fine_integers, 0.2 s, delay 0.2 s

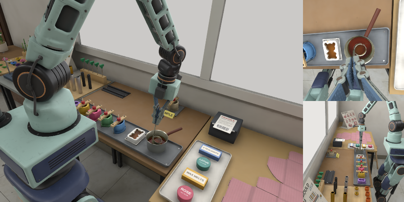R 336 -177 152, -2 14 -99, 18 -97 -14, 2. Base. Camera -229 -519 634, 72 47 -52, 56 -83 3
33649,-17716,15198,-29846,-2688,140,172,0,0,0

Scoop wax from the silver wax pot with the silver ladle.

33411,-16589,15363,-30974,-2803,27,48,1,-13,2
